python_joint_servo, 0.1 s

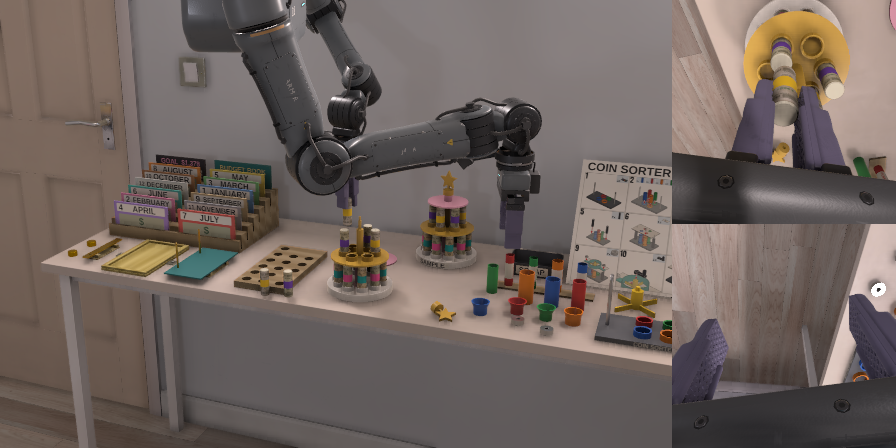R joints 13 -4 -21 89 6 -103 16, 483 -87 287, 0 0 -100, 0 100 0, 94. L joints 6 70 -66 127 -47 -50 81, 154 288 220, 0 0 -100, 63 77 0, 19. Torso joints 785. Base. Camera 309 -1626 824, -9 94 -32, 100 9 -1
right.servo_j([0.235, -0.066, -0.373, 1.549, 0.109, -1.793, 0.271])
right.gripper.move(0.094)
left.servo_j([0.101, 1.217, -1.146, 2.222, -0.828, -0.871, 1.416])
left.gripper.move(0.019)
torso.move(0.785)
base.move(0.000, 0.000, 0.000)

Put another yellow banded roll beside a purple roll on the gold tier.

left.servo_j([0.121, 1.132, -1.120, 2.200, -0.944, -0.905, 1.633])
left.gripper.move(0.017)
